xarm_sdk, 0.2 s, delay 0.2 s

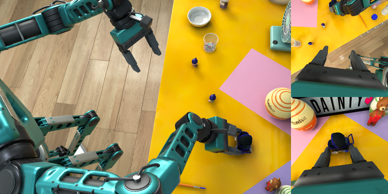R 584 -433 21, 58 -47 -67, -63 -78 0, 59. L 482 -114 210, 6 -52 -85, -100 -10 -1, 70. Camera 271 -517 932, 17 38 -91, 81 -58 -9
right.set_servo_cartesian([583.8, -433.3, 20.6, -179.9, -47.9, -39.2])
right.set_gripper_position(534)
left.set_servo_cartesian([481.6, -114.2, 209.6, -179.5, -31.3, -84.7])
left.set_gripper_position(636)

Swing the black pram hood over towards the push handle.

right.set_servo_cartesian([583.1, -432.1, 19.6, -179.9, -48.0, -39.2])
right.set_gripper_position(714)
left.set_servo_cartesian([481.4, -114.1, 209.7, -179.6, -31.4, -84.7])
